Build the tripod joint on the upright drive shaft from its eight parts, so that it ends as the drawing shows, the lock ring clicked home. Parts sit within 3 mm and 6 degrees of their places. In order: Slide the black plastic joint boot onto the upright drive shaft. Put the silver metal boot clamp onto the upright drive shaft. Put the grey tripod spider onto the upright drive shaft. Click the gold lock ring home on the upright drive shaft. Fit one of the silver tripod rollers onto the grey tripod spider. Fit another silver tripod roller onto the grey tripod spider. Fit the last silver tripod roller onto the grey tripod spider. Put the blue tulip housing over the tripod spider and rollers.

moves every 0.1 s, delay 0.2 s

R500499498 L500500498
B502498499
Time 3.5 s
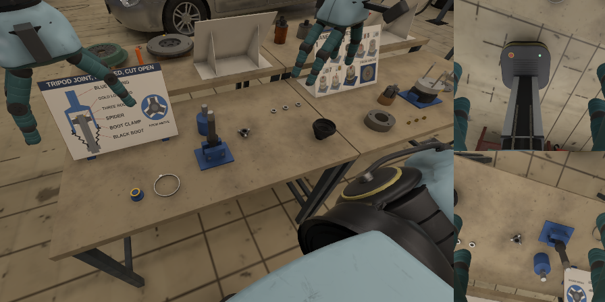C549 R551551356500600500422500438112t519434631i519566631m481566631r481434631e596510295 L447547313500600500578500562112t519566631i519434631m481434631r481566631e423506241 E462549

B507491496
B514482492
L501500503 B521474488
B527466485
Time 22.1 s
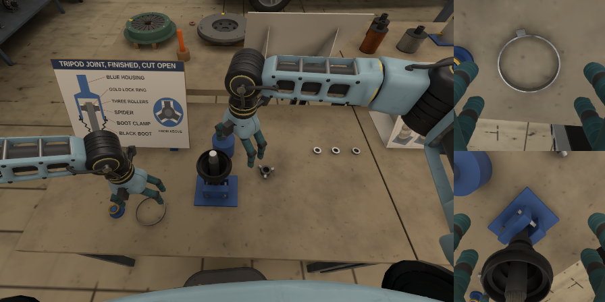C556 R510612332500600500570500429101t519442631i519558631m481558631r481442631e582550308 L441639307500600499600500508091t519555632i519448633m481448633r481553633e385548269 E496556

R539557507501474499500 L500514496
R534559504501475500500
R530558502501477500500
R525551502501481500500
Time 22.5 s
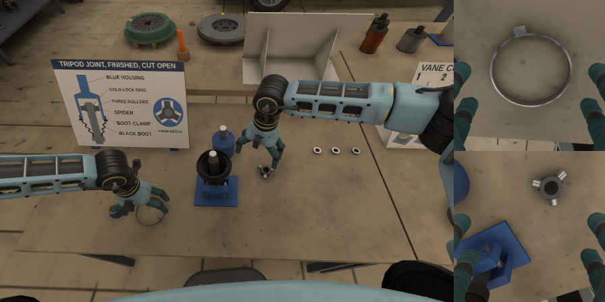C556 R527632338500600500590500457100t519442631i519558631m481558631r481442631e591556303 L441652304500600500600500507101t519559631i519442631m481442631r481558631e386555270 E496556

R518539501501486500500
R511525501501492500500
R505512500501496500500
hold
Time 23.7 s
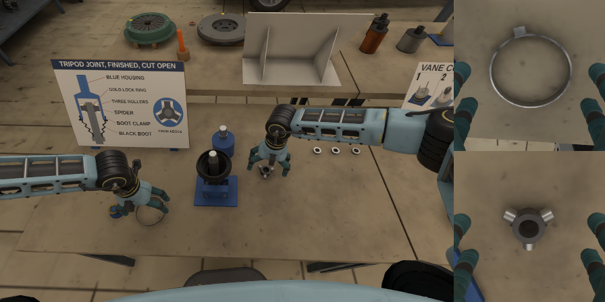C556 R536651339500600500598500480100t519442631i519558631m481558631r481442631e594565300 L441652304500600500600500507101t519559631i519442631m481442631r481558631e386556270 E496556

hold
L500506498t500498500i500501500m500501500r500499500
L501512497t500492501i500512502m500512502r500488502
L501519497t500497500i500503500m500503500r500497500
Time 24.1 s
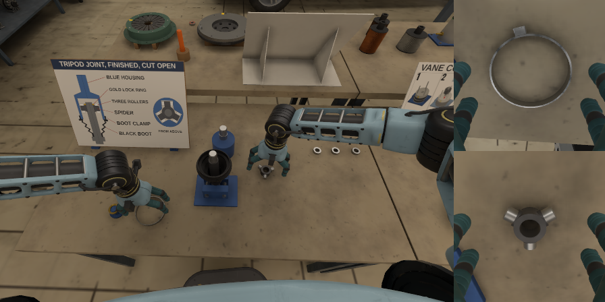C556 R535651339500600500598500480100t519442631i519558631m481558631r481442631e594565300 L441652304500600500600500507101t519559631i519442631m481442631r481558631e386556270 E496556

L501521498t500490502i500517502m500517502r500483502
L501518498t500502499i500497499m500497499r500503499
L501511499
L501506499i500493498m500492498r500507498
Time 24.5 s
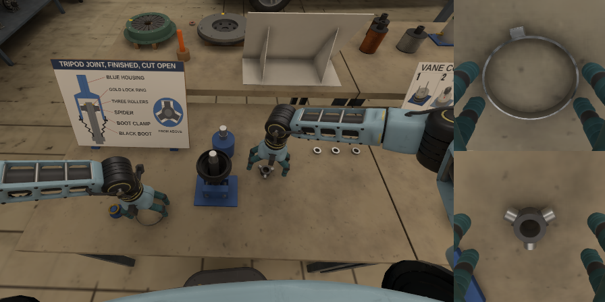C556 R535651339500600500598500480100t519442631i519558631m481558631r481442631e594565300 L441658303500600500600500507089t519553632i519449632m481449632r481551632e387558271 E496556

Lr500504499
Li500497499
Lm500498500
Li500498500
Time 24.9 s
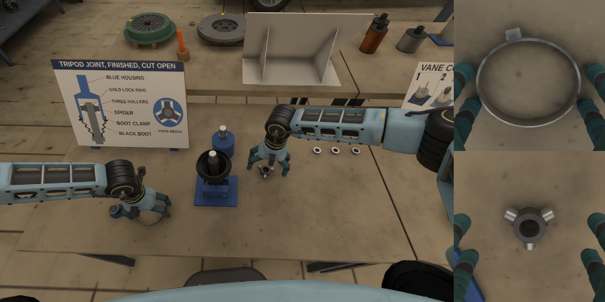C556 R535651339500600500598500480100t519442631i519558631m481558631r481442631e594565301 L441660303500600500600500507095t519556631i519444631m481445631r481555631e388560272 E496556

Lt500493500i500506500m500506500r500494500
Lt500498501i500504501m500503501r500497501
L499500499t500494501i500510501m500509501r500491501
Lt500493501i500512501m500512501r500489501
L500500499
L500500499r500492501
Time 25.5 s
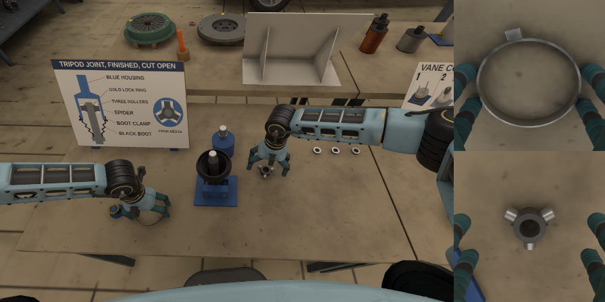C556 R535651339500600500598500480100t519442631i519558631m481558631r481442631e594565301 L441660303500600500600500507089t519553631i519447631m481446631r481553631e388560272 E496556

L500498499t500495500i500509501m500508501r500492501
L501493499m500507501
L502485500500501500500
L508473502500505500500
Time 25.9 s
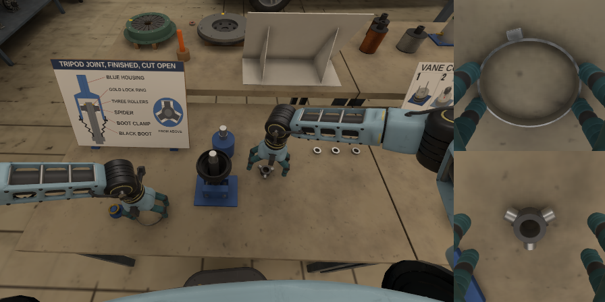C556 R535651339500600500598500480100t519442631i519558631m481558631r481442631e594565300 L441660303500600500600500507082t519549631i519451631m481451631r481549632e388560272 E496556

L514463504500511500500
L522453506500520500500e504480509
L527447508500528500500e507475513
L530444509500534500500
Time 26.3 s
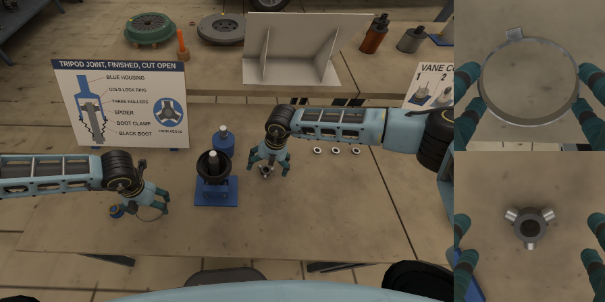C556 R535651339500600500598500480100t519442631i519558631m481558631r481442631e594565300 L444652304500600500600500502082t519549631i519451631m481451632r481549632e387556271 E496556

L530443509500538500500
L530444508500540500500
R500499499 L529444507499540500500
L530446507499540500500
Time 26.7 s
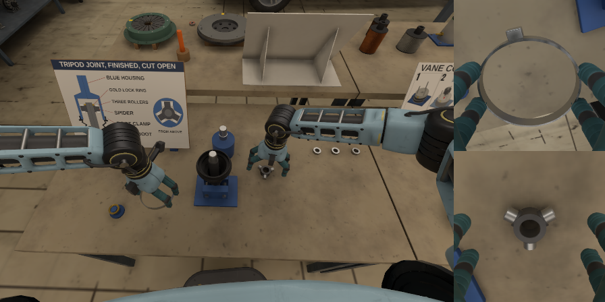C556 R535652339500600500598500480100t519442631i519558631m481558631r481442631e594565300 L453633307500600500594500465082t519549631i519451631m481451632r481548632e390548276 E496556

L531447507499540500500
L532450508500540500500e523477517
L533454509500540500500e525478517
L535461510500540500500
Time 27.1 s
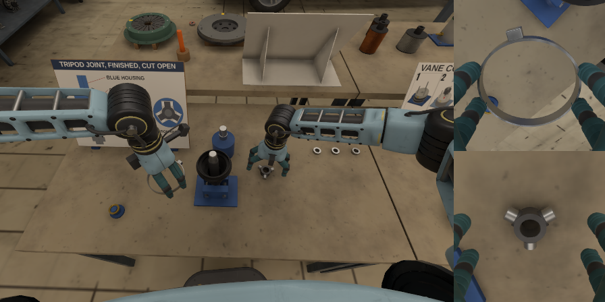C556 R535651339500600500598500480100t519442631i519558631m481558631r481442631e594565300 L465612311500600500561500421082t519549631i519451631m481451632r481548632e395540281 E496556

L537468511500540500500
L540480513500539500500
L541491515500538500500
L539505514500532500500
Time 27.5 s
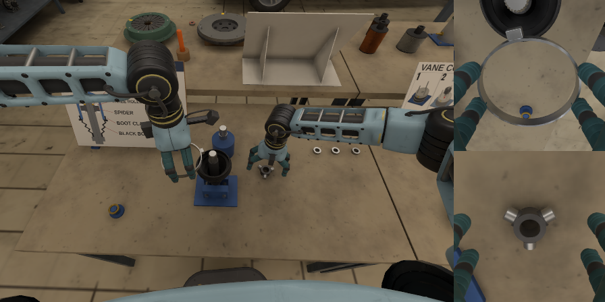C556 R535651339500600500598500480100t519442631i519558631m481558631r481442631e594565300 L477598315500600499516499401082t519549631i519451631m481451632r481548632e405533287 E496556

L534516512500526499500
L523526508501517499500
L513531505501509499500
L505528502
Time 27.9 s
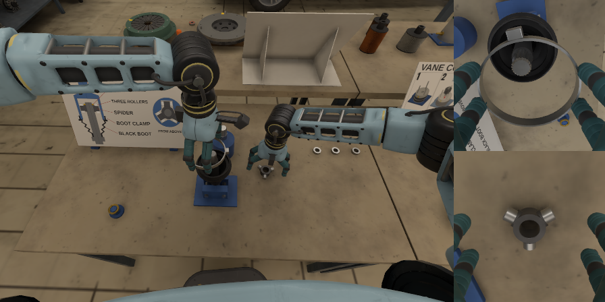C556 R535651339500600500598500480100t519442631i519558631m481558631r481442631e593565300 L490601320499600498479498402082t519549631i519451631m481451632r481548632e418535295 E496556

L501522500
L499512499
hold
L499501498
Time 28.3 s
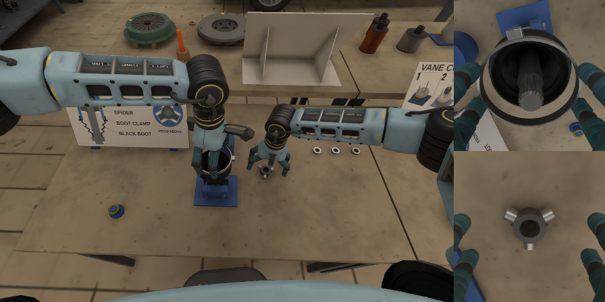C556 R535651339500600500598500480100t519442631i519558631m481558631r481442631e594564300 L493610321500600499474499404082t519549631i519451631m481451632r481548632e422540297 E496556

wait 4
L499500499
L498500499
hold
hold
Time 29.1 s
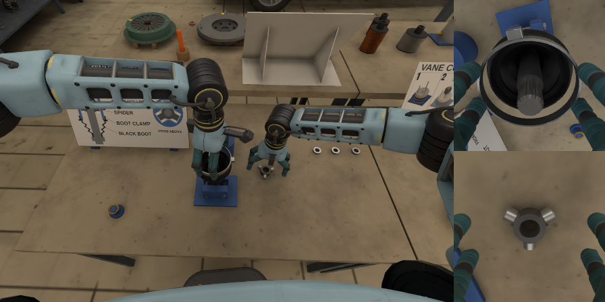C556 R535651339500600500598500480100t519442631i519558631m481558631r481442631e594565300 L493611321500600499474499403082t519549631i519451631m481451632r481548632e421540297 E496556

hold
R500501499t500507500i500495500m500493500r500506500 L500501499
R500503499t500513500i500489500m500487500r500512500 L500502498
R500505499t500512500i500489500m500487500 L500505498
R500507499499501500500t500512500i500489500m500487500r500511500 L500506498
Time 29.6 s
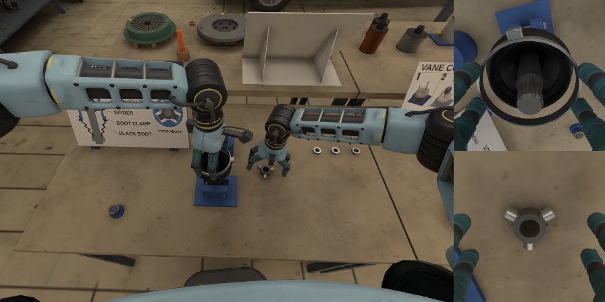C556 R535651339500600500598500480098t519443631i519557631m481557631r481443631e594565300 L492611321500600499474499403082t519549631i519451631m481451632r481548632e421540297 E496556

R500508499t500505500i500489500m500494500r500510500 L500508499
R500508498t500505500i500496500m500494500r500504500 L500508499
R500508498t500503500i500496500r500504500 L499508499
R499508499i500497500m500495500r500503500 L499507499
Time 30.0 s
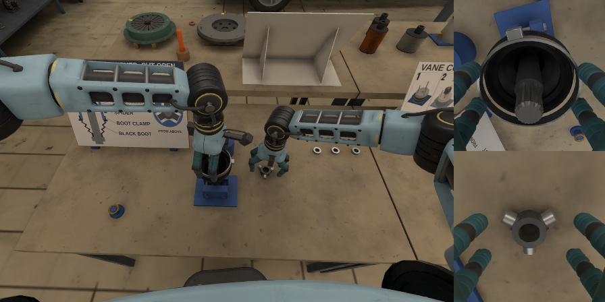C556 R535654339500600500598500480071t519458631i519545631m481543631r481456631e593566300 L492613321500600499474499403082t519549631i519451631m481451632r481548632e422542297 E496556

R499509499t500511499i500483498m500483498r500517498 L499506499e503501501
R499508499t500503500i500496500m500495500r500504500 L500505499e503500501
R500507499t500499500i500501500m500502500r500499500
R500505499m500508501
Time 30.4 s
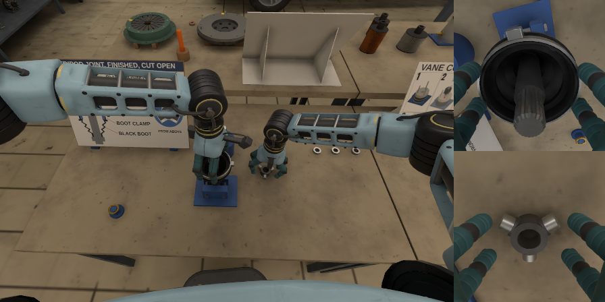C556 R535657339500600499598500480060t519462631i519538631m481537631r481462631e592567300 L492616321500600499474499403082t519549631i519451631m481451632r481548632e422543297 E496556

hold
hold
hold
hold
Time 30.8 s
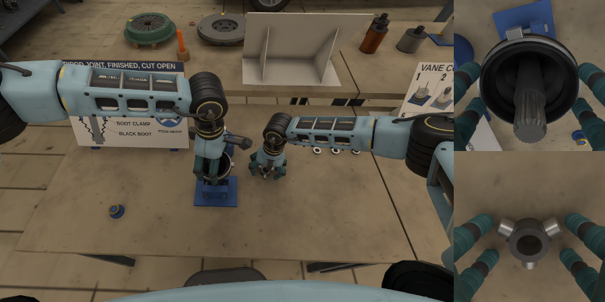C556 R535659339500600499598500480061t519462631i519538631m481538631r481462631e591569301 L493617321500600499474499403082t519549631i519451631m481451632r481548632e422543297 E496556

Rt500505500i500495500m500495500r500505500 Lt500498500i500504500m500503500r500496500
Lt500499500i500499500m500499500r500499500
Rt500505500 Lt500502500i500498500m500498500r500502500
Rt500505500i500495500m500495500r500505500 Lt500504500i500496500m500496500r500504500
Rt500505500i500495500m500495500r500505500 Lt500508500i500494500m500493500r500508500
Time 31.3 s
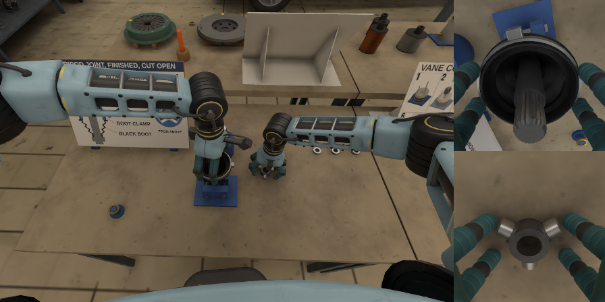C556 R535659339500600499598500480054t519465631i519536631m481535631r481465631e591569300 L493617321500600499474499403083t519549631i519450631m481450631r481549632e422543297 E496556

Rt500505500i500495500m500495500r500505500 Li500494500m500494500
Rt500499500i500499500m500495500r500505500 Li500496500
Rm500495500r500505500 Lt500501500
Rm500495500r500505500
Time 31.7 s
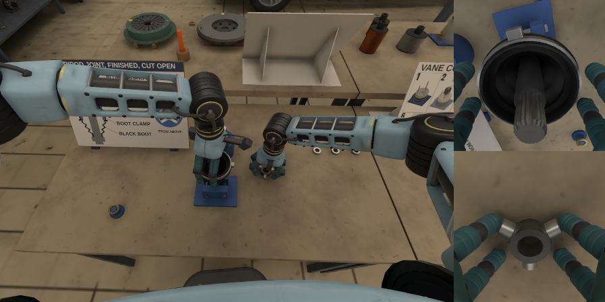C556 R535659339500600499598500480047t519469631i519533632m481530631r481470631e591568300 L493617321500600499474499403096t519557631i519444631m481444632r481556632e422543297 E496556

Rm500495500r500506500
Rm500495500r500506500
Rm500495500r500506500
Rm500495500r500506500
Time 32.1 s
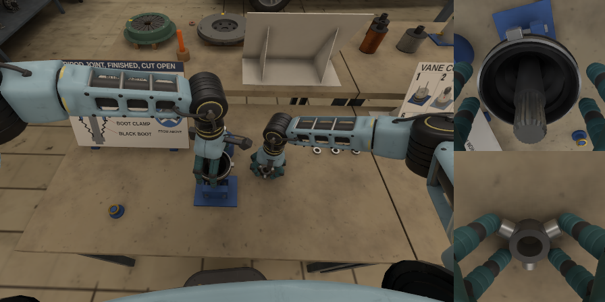C556 R535659339500600499598500480049t519467631i519533632m481526631r481475631e591568300 L493617321500600499474499403098t519557631i519443631m481443632r481557632e422543297 E496556

Rm500495500r500506500
Rm500495500r500506500
Rm500495500r500506500
Rm500495500r500501500
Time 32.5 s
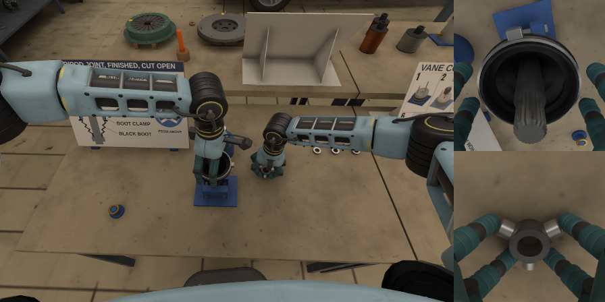C556 R535659339500600499598500480049t519467631i519533632m481519631r481482631e591568300 L493617321500600499474499403098t519557631i519443631m481443632r481557632e422543297 E496556

Rt500501500i500498499m500498499r500503499
Rt500505500i500492499m500493498r500508497
Rt500508499i500487498m500489496r500513495
Rt500509498i500485497m500486495r500515494
hold
Rt500504499i500491498m500491496r500510496 L499499498
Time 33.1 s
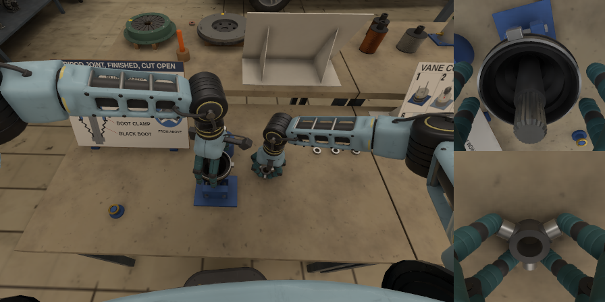C556 R535659339500600499598500480046t519469631i519531631m481517631r481484631e591568300 L493617321500600499474499403098t519557631i519443631m481443632r481557632e422543297 E496556

R500498499
R499494499 L499495499
R499489499m500491497 L498488499
R496479498 L490482497500499500500
R491469497500501500500e502485504 L477477495500497500500
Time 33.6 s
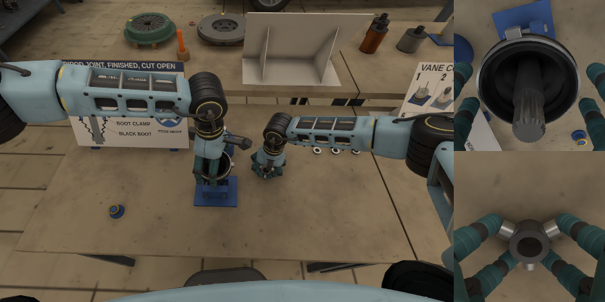C556 R535659339500600499598500480045t519469631i519531631m481516631r481484631e591568300 L492616321500600499474499403098t519557631i519443631m481443632r481557632e422542297 E496556

R485456498500503500500 L461482492500494500500
R478445498500505500500t500506499i500489498m500489496r500512496 L444491489500490500500
R475437499500507500500t500507499i500487497m500488495r500513495 L435505486500488500500
R473434500500508500500m500487495r500514495 L431519483499486500500e447506464
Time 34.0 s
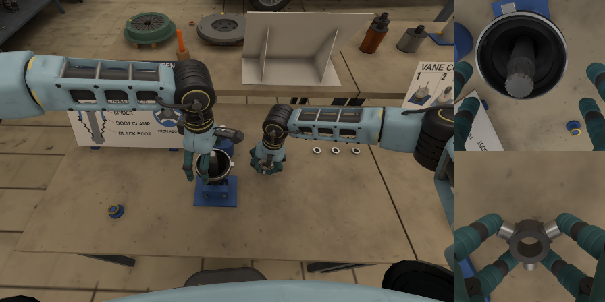C556 R532649338500600500598500478045t519469631i519531631m481516631r481484631e592563301 L486609320500600500477500403098t519557631i519443631m481443632r481557632e415539294 E496556

R473433498500508500500 L433530482499485501500
R472434495499507500500 L435537481499485501500
R470436489499507499500 L437541481499486501500
R466440482499507499500 L438542482500486500500
